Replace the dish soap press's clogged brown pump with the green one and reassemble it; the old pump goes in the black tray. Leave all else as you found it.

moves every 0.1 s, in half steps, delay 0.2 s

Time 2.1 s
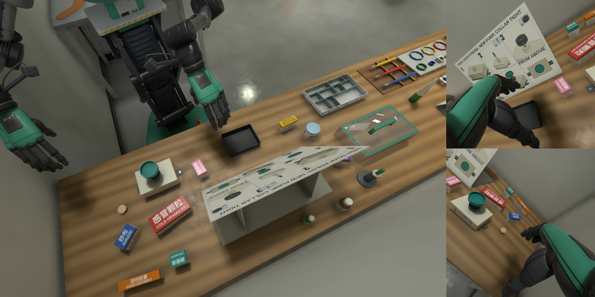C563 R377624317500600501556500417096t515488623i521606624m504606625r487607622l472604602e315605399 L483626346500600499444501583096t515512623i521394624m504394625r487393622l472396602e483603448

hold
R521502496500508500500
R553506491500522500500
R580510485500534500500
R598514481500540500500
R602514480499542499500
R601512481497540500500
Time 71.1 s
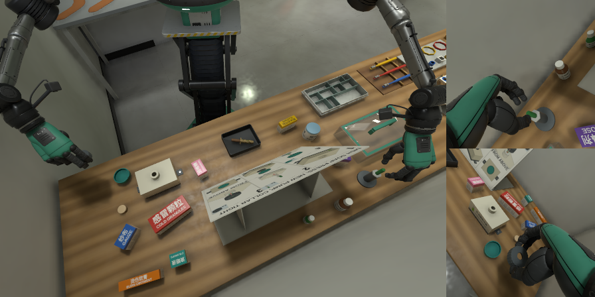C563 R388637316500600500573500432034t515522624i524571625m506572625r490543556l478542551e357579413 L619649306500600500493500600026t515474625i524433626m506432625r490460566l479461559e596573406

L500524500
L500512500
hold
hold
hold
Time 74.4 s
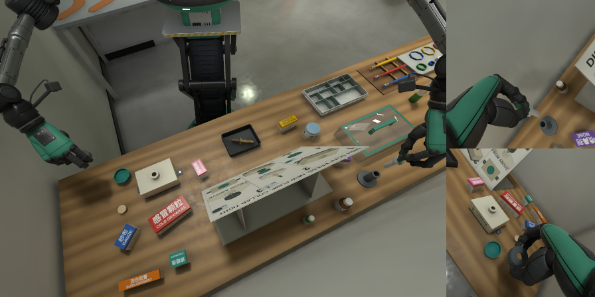C563 R389636316500600500573500432034t515522624i524571625m506572625r490543556l478542551e357579413 L611620304500600500496500600000t516460624i524449625m506441626r490458556l478459551e601563412

L427424476500504500500
L427424476500504500500
Rt502524493i499486497 L427424476t499489496m500510495
Rt502525493 L428424474501504501500
L428424474
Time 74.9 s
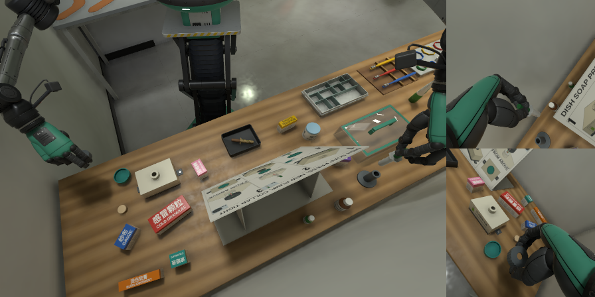C563 R389636316500600500573500432034t515522624i523571625m507572624r490543556l478542551e357579413 L592600298500600500499500600000t516460624i524449625m506441626r490457556l478458551e599560406

Rt502524493 L427424476500504500500e475480457
L423428477500504500500e473476457
L416438481500504500500e471478458
Rt502523494 L405458488500504500500
L400482496500504500500i499502499
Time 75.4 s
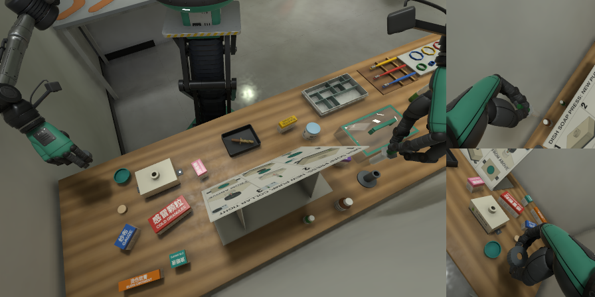C563 R389637316500600500573500432034t515522624i523571625m507572624r490543556l478542551e357579413 L572580291500600500502500600000t516460624i524450625m506441625r490457556l478458551e593556395

R500498500500502500500 L397504505500504500500
L398524512500504500500
Rt502522494i498487497m500491497 L401536515
L403540518500504500500
L401542518e481512483
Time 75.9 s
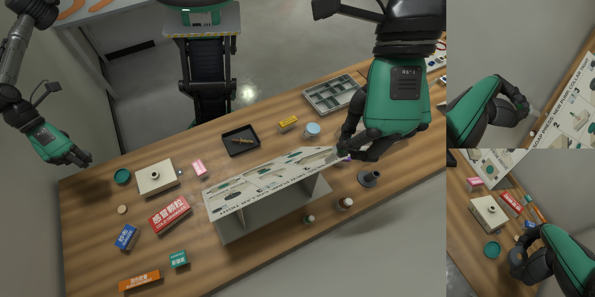C563 R388636316500600500573500431034t515522624i523571625m507572624r490543556l478542551e357579413 L546576291500600500505500600000t516460624i523449625m506441625r490457556l478458551e586555386

L402542516501504501500e475508477
L402540516
L403540518500504500500
L403538518t498489496i500501500
L403540518500504500500
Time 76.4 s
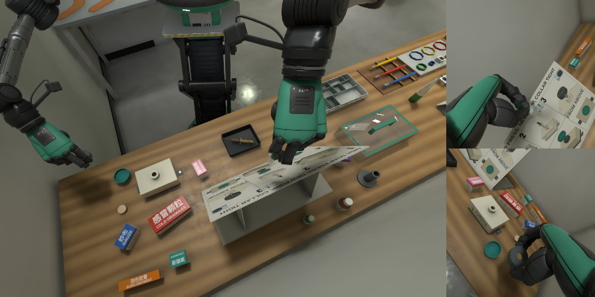C563 R389637316500600500573500431034t515522624i523571625m507572624r490543556l478542551e357580413 L520588295500600500508500600000t516460624i523449625m506441625r490457556l478458551e579559380

L401542518
L402540516499504501500e448512472
L403540518
L403540518500504500500
L402542519
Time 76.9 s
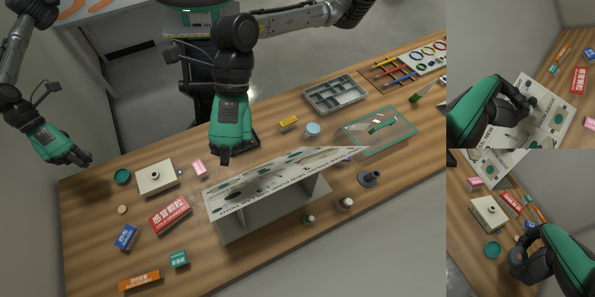C563 R389636316500600500573500431034t515522624i523571625m507572624r490543556l478542551e357580413 L493599300500600500511500599000t515460624i524449625m506441625r490457556l478458551e567563372

L402540516500504500500
L402540516e428512483
L403540518499502501500
L403538518499504501500
L403540518
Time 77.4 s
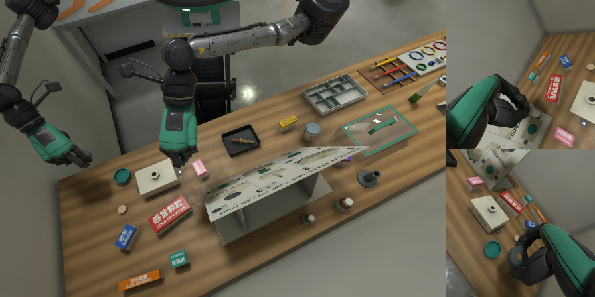C563 R389637316500600500573500431034t515522624i523571625m507572624r490543556l478542551e357579413 L467610304500600501514499599000t515460624i524449625m506441625r490457556l478458551e548568366

L402538516499502501500
L411546516497504500500
L423558513m500511494e428516511
L447564509500502500500e446518513
L474562505500502500500e470522512
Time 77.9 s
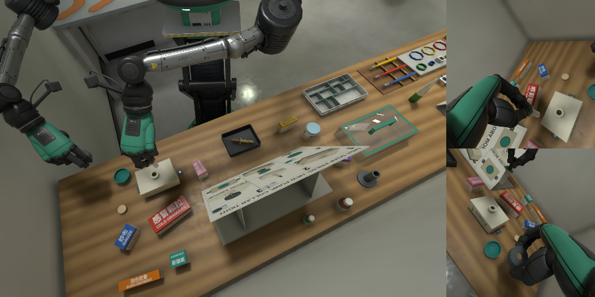C563 R388636316500600500573500431034t515522624i523571625m507572624r490543556l478542551e357579413 L441621309500600500517500599000t515460624i524449625m506441625r490457556l478458551e526573366

L493554501499502501500e488522511
L500542500
L503528500
hold
hold
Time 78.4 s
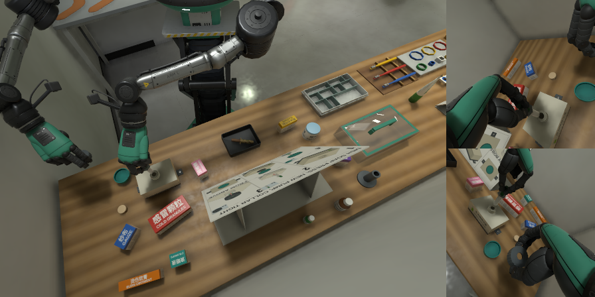C563 R388636316500600500573500431034t515522624i523571625m507572624r490543556l478542551e357579413 L433636310500600500519500598000t515460624i524449625m507441625r490457556l478458551e517578369

Ri499488497m499491498
hold
hold
L500500500
L499502501
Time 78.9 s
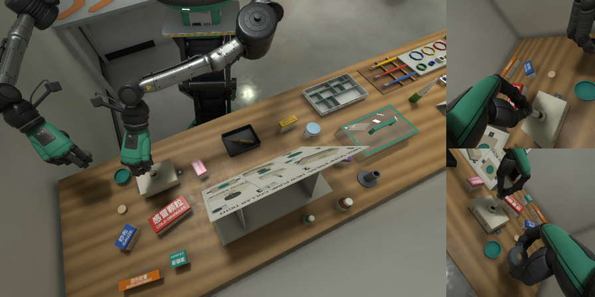C563 R388637316500600500573500431034t515522624i524571625m507572625r490543556l478542551e357579413 L434638310500600500519500598000t515460624i524449625m507441625r490457556l478458551e517578369

L497504503
Rt502521494 L499506501
L500510500
L501512501
L501512501
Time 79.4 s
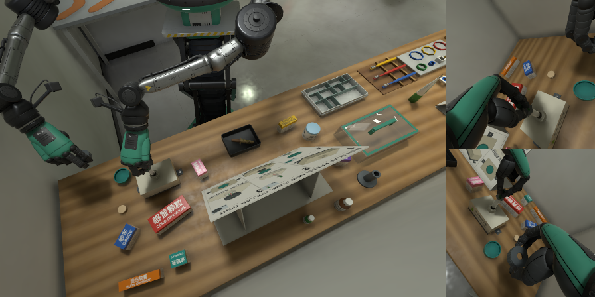C563 R388637316500600500573500431034t515522624i524571625m507572625r490543556l478542551e357579413 L433639310500600500519500598000t515460624i524449625m507441625r490457556l478458551e516579369

L500510500
L500510500
L500510500
Rt503522494i498487497 L500510500
L501510501
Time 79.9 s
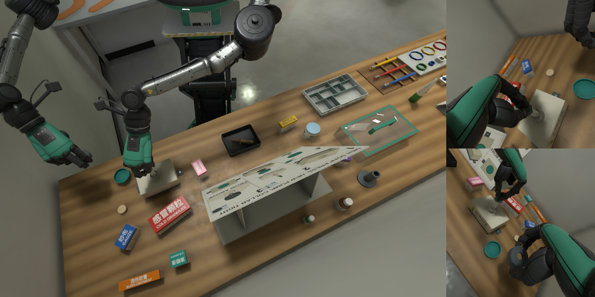C563 R388636316500600500573500431034t515522624i524571625m507572625r490543556l478542551e357579413 L433642310500600500519500598000t515460624i524449625m507441625r490457556l478458551e516580370

L501512501
L500512500
L500510500
L501510501
L501512501
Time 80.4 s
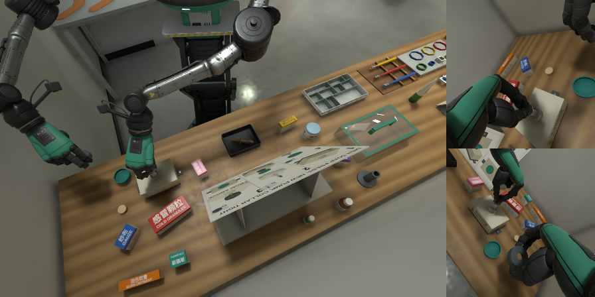C563 R389636316500600500573500431034t516522624i523571625m507572625r490543556l478542551e357579413 L433645310500600500519500598000t515460624i524449625m507441625r490457556l478458551e515582370

L500512500
L500510500
L500510500
L500510500
L501510501
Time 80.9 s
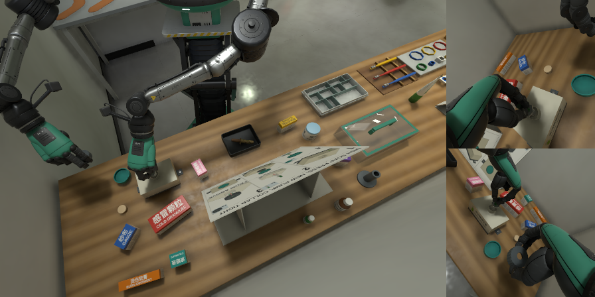C563 R389636316500600500573500431034t516522624i523571625m507572625r490543556l478542551e357579413 L433648310500600500519500598000t515460624i524449625m507441625r490457556l478458551e515583371

L501510501
Rt501522494 L500512500
L500510500
L500510500
L500512500
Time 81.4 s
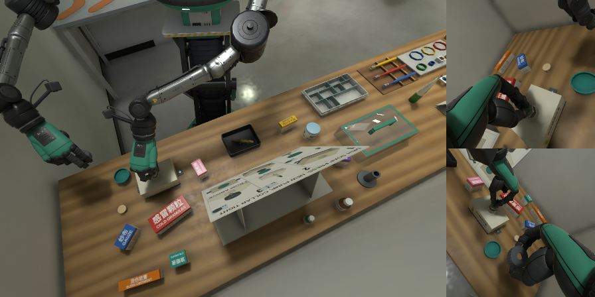C563 R389636316500600500573500431034t515522624i523571625m507572625r490543556l478542551e357579413 L433651310500600500519500598000t515460624i524449625m507441625r490457556l478458551e514584372

L500512500
L500500500
hold
hold
hold
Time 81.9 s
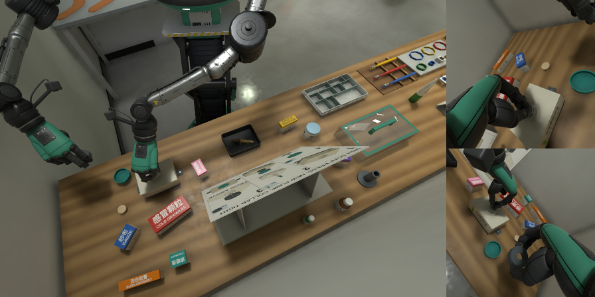C563 R389636316500600500573500431034t515522624i523571625m507572625r490543556l478542551e357579413 L433653310500600499519501598000t515461624i524450625m506441625r490457556l478458551e513585373

hold
hold
Lt499489496i500499500m499509496
Lt500495498i500499500m500504498
Lt500501500i499500500m501500500
Li500499500m500499500
